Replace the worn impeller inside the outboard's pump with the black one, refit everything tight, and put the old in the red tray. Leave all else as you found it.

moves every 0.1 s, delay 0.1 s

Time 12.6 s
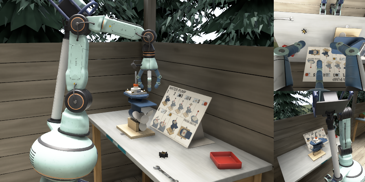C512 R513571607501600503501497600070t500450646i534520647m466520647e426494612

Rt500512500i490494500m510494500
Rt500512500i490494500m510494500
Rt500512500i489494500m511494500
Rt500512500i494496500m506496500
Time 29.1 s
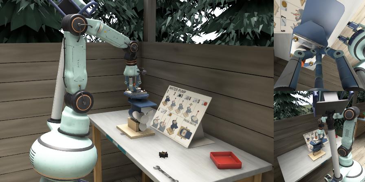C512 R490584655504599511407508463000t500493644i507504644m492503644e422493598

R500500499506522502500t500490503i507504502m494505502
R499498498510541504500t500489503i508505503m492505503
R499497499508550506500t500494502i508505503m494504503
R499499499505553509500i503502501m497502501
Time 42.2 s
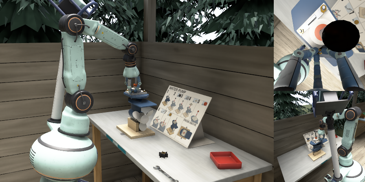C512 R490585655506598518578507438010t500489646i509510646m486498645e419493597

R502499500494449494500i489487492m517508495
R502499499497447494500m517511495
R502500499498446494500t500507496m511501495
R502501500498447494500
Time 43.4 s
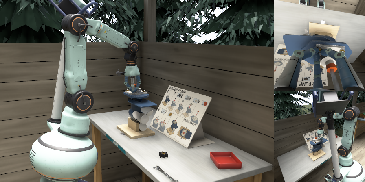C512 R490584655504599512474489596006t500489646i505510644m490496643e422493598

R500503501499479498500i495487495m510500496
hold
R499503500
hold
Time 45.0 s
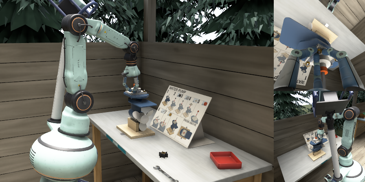C512 R490584655504599512448492585014t500484646i508512644m486498643e422493598

R500492500502513501500t500498500i505498502m499508503
R500494499505535504500i505498502m499507503
R500496498508549506500m499505502
R501497497508554508500m499503501
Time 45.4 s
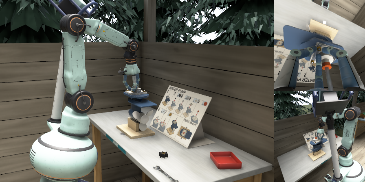C512 R490582655505599515480486597017t500483646i513509646m486506646e420493597

R503498497506554510500i501500500
R508499497505554513500i501500500
R511500496503550514500
R514500497501549515500
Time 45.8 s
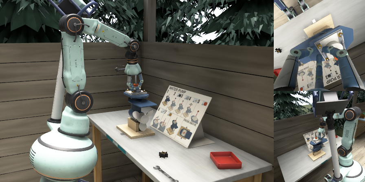C512 R492581654503598520559482579019t500482646i515509646m485508647e418493598

R516500499500547515500
R517500500498547516500
R517500503496546516500
R518500506494545515500
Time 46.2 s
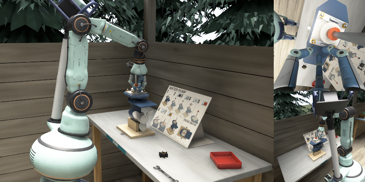C512 R499581653493598520598503520019t500482646i515509646m485508647e426493605

R516500509492545514500
R514501511490546513500
R511501513489546511500
R509500514488548510500
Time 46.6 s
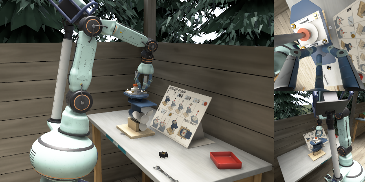C512 R506581658484598513581521444019t500482646i515509646m485508647e441496612

R506500513487549508500
R504500511487550507500
R502502509488551504500
R501506505488552501500
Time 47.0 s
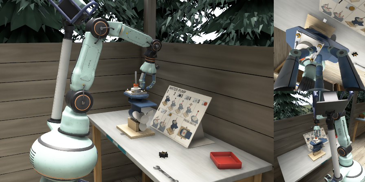C512 R508581663481598508526513404019t500482646i515509646m485508647e446497615

R499509502489552499500
R499511501490552497500
R499508501493539497500
R499504500497519499500
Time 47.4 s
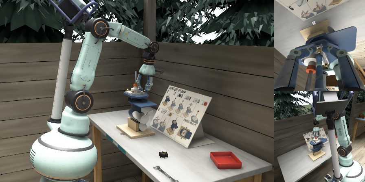C512 R508585664487599504453498412019t500482646i515509646m486509646e446497615

R500502500499505500500
R500501501m496499501
hold
Rt500504500i496497500m501497501
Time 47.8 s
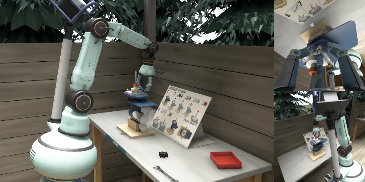C512 R508585664488599504444496417018t500482646i515509646m488510646e446497615

hold
Rt500504500m502496501
Rt500504500i496498500m498499500
Rt500504500i496498500
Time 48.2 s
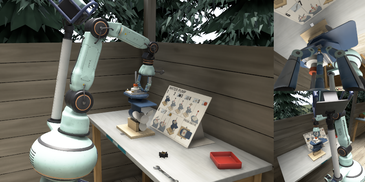C512 R507585664488599504444496417011t500486646i511506646m490508647e446497615

Rt500499500i496498500
Rt500502499i497498498m503496499
Rt500506497i493495495m509493496
Rt500511495i488493492m513491493
Rt500511494i488493492
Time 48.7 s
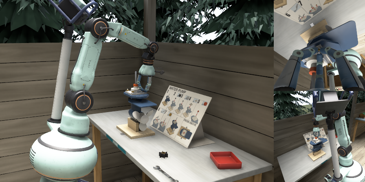C512 R508585664488599504444496417007t500487647i509505646m491507646e446497615

R500502500502487499500t500507497i492495496m506496497
R499502501504464499500t500503498i495497497
R499502501506448498500i494496497m507496496
R499503501507443498500t500503498i492496495m508495495
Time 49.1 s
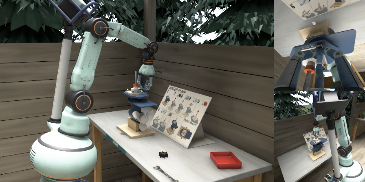C512 R508585664488599504477501403000t500493644i507504644m492505645e445497615

R499503501507443498500t500504498i491495495m509495494
R499503501506443498500t500505498i490495494m510494494
R499503501506443498500
R499503500507442499500t500506497
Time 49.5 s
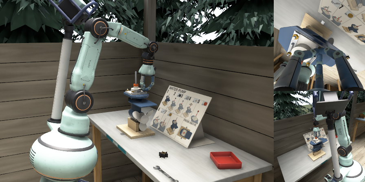C512 R508585664489599504558509419000t500492644i507503644m492504645e445497615

R499503500507442499500
R499503500507443498500
R499504499508443500500
R500504499509444503500
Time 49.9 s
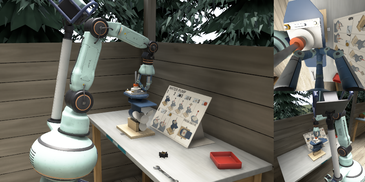C512 R507584664488599504599512492000t500494643i507504645m493505645e445497615

R500504499510444504500t500502499i491495494m508494495
R500504499511442501500t500503499i490494493m510493494
R499504500509442497500i489494493
R498504500506444492500
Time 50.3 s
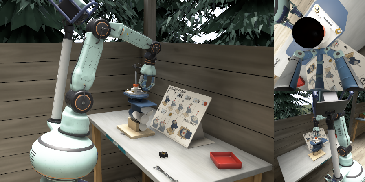C512 R508584664482598506570508570000t500495642i507505645m493505645e448498616

R498504500506444491500
R499504500507444495500
R500505500506443498500
R500505500506442498500
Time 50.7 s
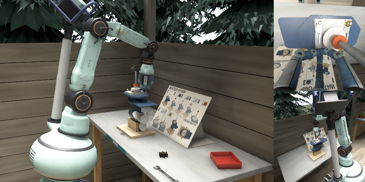C512 R507584664488599504494495600000t500495642i506505645m493505645e445497615

R500505500507442498500
R500505500507443498500
R500505500506443498500
R500505500506442498500
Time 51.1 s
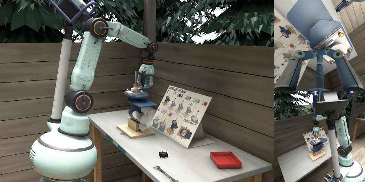C512 R507584664488599504421488560000t500496641i506506645m492505645e445497615

R500505501507442498500
R500505501507443498500
R500505501505456498500
R500505501502477499500
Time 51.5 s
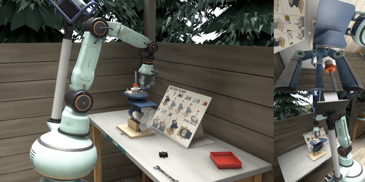C512 R507584664488599504403490480000t500496641i506506645m492505646e445497615

hold
hold
R500503501i491492494
R500502500500503501500t500498502i495495496m506495495
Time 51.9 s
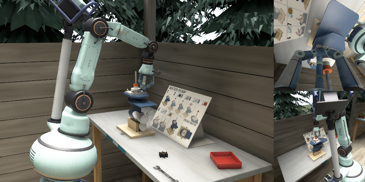C512 R507584664489599504405490469000t500496641i506506645m492505646e445497615

R501500500498521506500t500491504i503499500m499500499
R502498500496541510500t500487505i508503502m493504501
R503498500494551509500i508504502m493504502
R501498500491554506500
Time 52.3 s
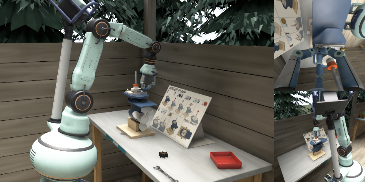C512 R508584664481598506402481510010t500486646i510506646m489506645e447498616

R500500500489554504500
R500500500489554503500t500499500
R500500500489553503500i501500500
R500500500489554504500
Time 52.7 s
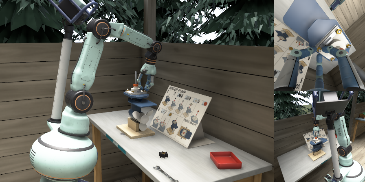C512 R508583664480598507443483580018t500483647i515509647m486508647e448498616

R500501500489554504500
R500500500490553503500
R500500500490554503500
R500500500489554504500
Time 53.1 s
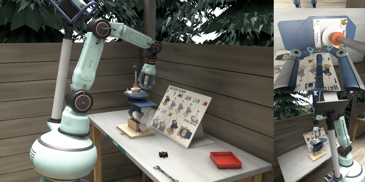C512 R508583664481598507521498598019t500483647i515509647m486508647e448498616

R500500500489553504500
R500500500489553504500
R500500500489554503500
R500500500489554503500
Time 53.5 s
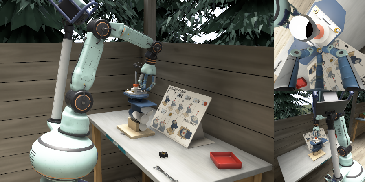C512 R508583664480598506590516541019t500483647i515509647m486508647e448498616

R500500500490553503500
R500500499490555504500
R500500499490553504500
R500500500489554504500
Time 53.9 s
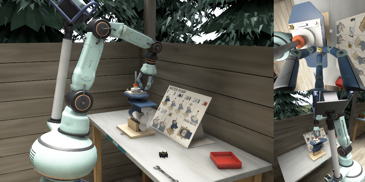C512 R508583664480598507593521470019t500483647i515509647m486508647e448498616

R500500501489554503500
R500500501489554503500
R500500500489553503500
R500501500489553504500
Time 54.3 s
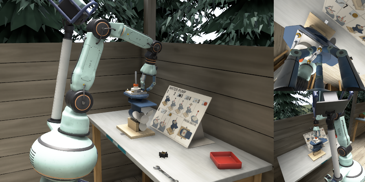C512 R508583664480598507540514409019t500483647i515509647m486508647e448498616

R500500500489554504500
R500501500489555502500
R499504500490552498500
R498506500490547495500
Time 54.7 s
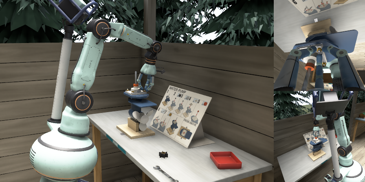C512 R508584664482598506460499408019t500483647i515509647m486508647e448498616

R499504500493528496500
R499502501497510498500m497500500
hold
Rm494499501
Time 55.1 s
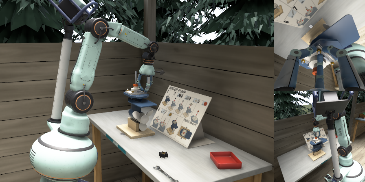C512 R508585663488599504431494428017t500483647i515509647m489509645e446497615

Rt500505500i495497500m499497502
Rm500497502
Rt500505500i495497500m496499501
Rt500501500i495497500
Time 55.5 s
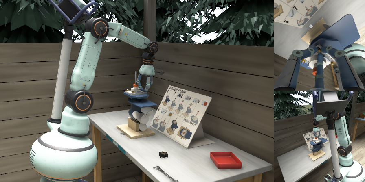C512 R508585664488599504431494428011t500486647i512507647m491509646e446497615

Ri497498500
Rt500505498i495497497m504495499
R499501501501496500500t500507497i493496495m506494497
R499501501503477499500t500506497
R499502501505456498500
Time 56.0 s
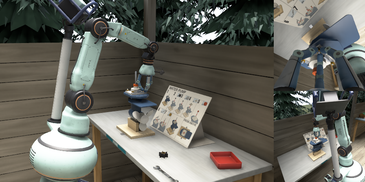C512 R508585664488599504432495427008t500488647i510505647m491508645e446497615

R499502501506447498500m504496498
R499502500506445498500
R499503500506445498500m504499499
R499503500506444498500
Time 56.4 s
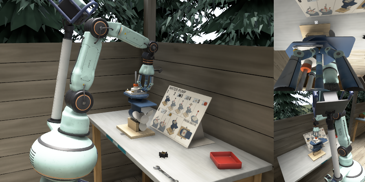C512 R508585664489599504508505400003t500490645i508505645m491504644e445497615

R499503500506445499500t500502499i496496497m505501499
R499503500506443499500
R500503500507443499500
R500503500507444499500t500503499i495497498m504498498
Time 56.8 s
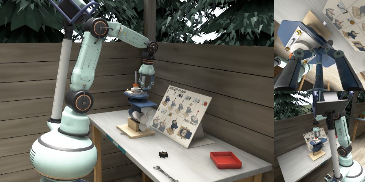C512 R507585664489599504571511431002t500490645i507504645m492504644e445497615

R499504500506445498500t500504498i494497497m505497497
R499504500507445499500t500505498i493496496m506497497
R500504500509445502500i492496495m507496496
R501504499510446505500t500506498i490495495m508495496
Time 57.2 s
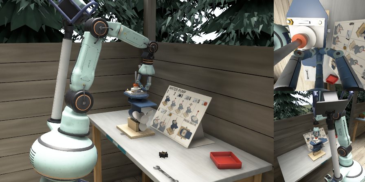C512 R507584664488599504599511507001t500491645i508504645m493504644e445497615

R500504500510446503500t500506497i489494494m509495495
R499504500510445499500
R498504500507446494500
R498504500506444491500
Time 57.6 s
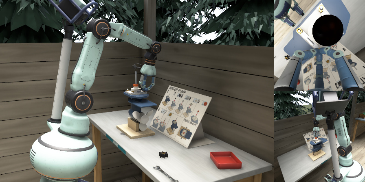C512 R508584664482598507564507577000t500493644i508504645m493504644e448498616

R498504500506445493500
R499504500506445496500
R499504499506445498500
R500504499506444498500
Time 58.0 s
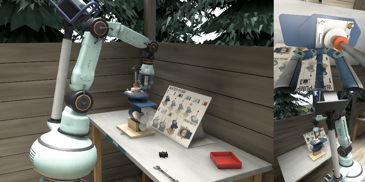C512 R507584664489599504487494599000t500493643i508504645m493505644e445497615

R500504500506445498500
R500504500506443498500
R500504500506444499500
R500504500506444499500
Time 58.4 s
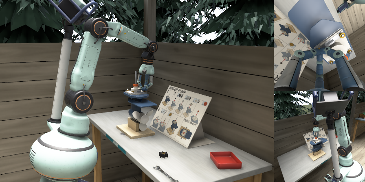C512 R507584664489599504418489556000t500494643i507504645m493505645e445497615

R500504499506445498500
R500504500506449498500
R500505500504467499500
hold
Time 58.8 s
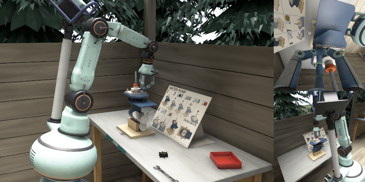C512 R507584664489599504403490479000t500494643i507504645m492505645e445497615

hold
hold
R500503500t500503499i491495495m508495495
R500502500500502502500t500497501i498498498m502498498
R501500500499521506500t500491503i505503501m495503501
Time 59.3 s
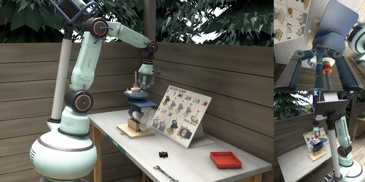C512 R507584664489599504405490470000t500494643i507504645m492505645e445497615

R503498499496541510500t500489503i508505501m492504502
R503498499493551509500t500489503i508505502
R501499500491554506500t500495501
R499500500490553504500t500499500
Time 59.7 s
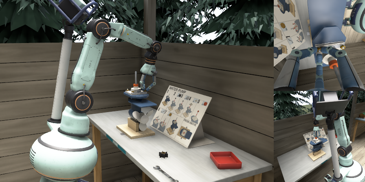C512 R508583664480598506405479522016t500483646i513508646m486508646e448498616

R499500500489554503500
R500500500489554503500
R501500500489553504500
R500500500489554504500
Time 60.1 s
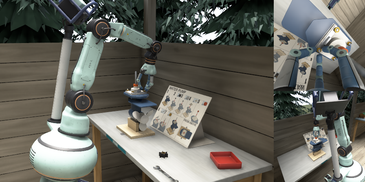C512 R508583664481598507452485586020t500482646i515509647m485508646e448498616

R500500500490553503500
R500500500490553503500
R500500500489554504500
R500500500489554504500
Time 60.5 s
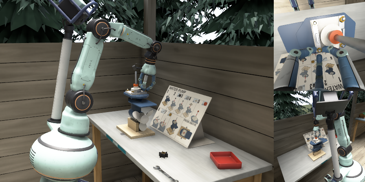C512 R508583664481598507531500595020t500482646i515509647m485508646e448498616

R500500500489553504500
R500500500490553504500
R500501500490553503500
R500500500489554503500
